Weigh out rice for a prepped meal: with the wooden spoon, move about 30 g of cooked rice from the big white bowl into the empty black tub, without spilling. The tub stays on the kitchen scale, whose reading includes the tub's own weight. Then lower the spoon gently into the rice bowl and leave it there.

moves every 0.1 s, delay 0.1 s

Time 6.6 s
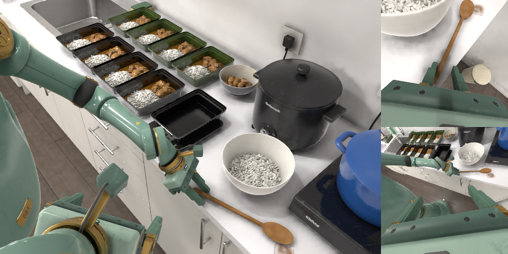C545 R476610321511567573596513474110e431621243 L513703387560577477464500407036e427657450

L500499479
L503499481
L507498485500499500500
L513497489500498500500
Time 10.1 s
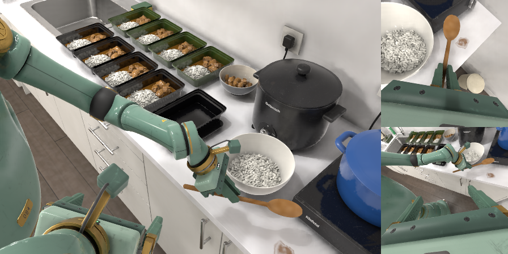C545 R476610321511567574596513474110e431621243 L531680376559580485474501404010e446650431

L483461527503501512500e508488508
L481470531504501513500
L480477534504500514500
L479485537504500515500
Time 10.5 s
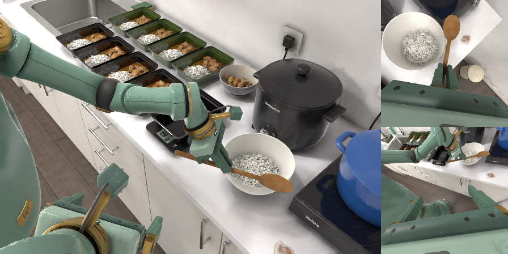C545 R476610321511567574596513474110e431621243 L524663388544589489473501404010e450644437

L479489537504500515500
L481492535503501514500
L483493532503501513500
L487495525503500510500
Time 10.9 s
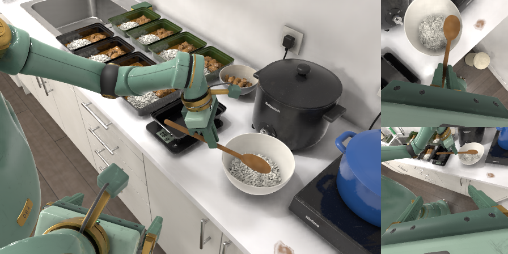C545 R476610321511567574596513474110e431621243 L516659403526596493471501404010e451638446

L491496517502500507500
L495498509501500504500e501489512
L497499504500500502500e501492509
Le500496505
